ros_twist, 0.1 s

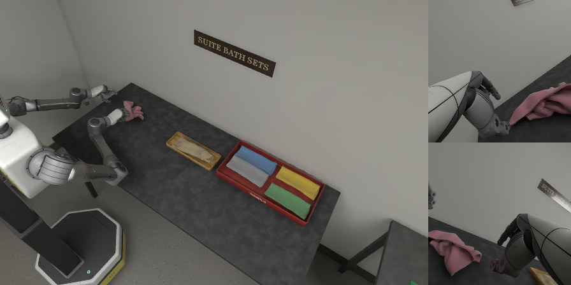R 667 73 124, 63 3 -78, 76 -21 61, 20, tips 14 25 134, 17 76 136, 7 47 80, -11 43 71. L 755 294 104, 52 -28 -80, -79 20 -58, 35, tips 13 -16 134, 16 -86 135, 7 -47 80, -11 -43 71. Base. Camera -105 -1062 1433, 55 33 -77, 57 -82 6

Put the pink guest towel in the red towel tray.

right_twist: {linear: {x: 0.053, y: 0.134, z: -0.088}, angular: {x: 0.11, y: -0.09, z: -0.14}}
right_gripper: {position: 0.019}
right_thumb: {thumb_x: 0.000, thumb_y: 0.000, thumb_z: 0.000}
right_index: {index_x: 0.000, index_y: 0.000, index_z: 0.000}
right_middle: {middle_x: 0.000, middle_y: 0.000, middle_z: 0.000}
right_ring: {ring_x: 0.000, ring_y: 0.000, ring_z: 0.000}
left_twist: {linear: {x: -0.072, y: 0.059, z: 0.076}, angular: {x: -0.25, y: 0.31, z: 0.13}}
left_gripper: {position: 0.034}
left_thumb: {thumb_x: 0.000, thumb_y: 0.000, thumb_z: 0.000}
left_index: {index_x: 0.000, index_y: 0.000, index_z: 0.000}
left_middle: {middle_x: 0.000, middle_y: 0.000, middle_z: 0.000}
left_ring: {ring_x: 0.000, ring_y: 0.000, ring_z: 0.000}
cmd_vel: {linear: {x: 0.000, y: 0.000}, angular: {z: 0.00}}
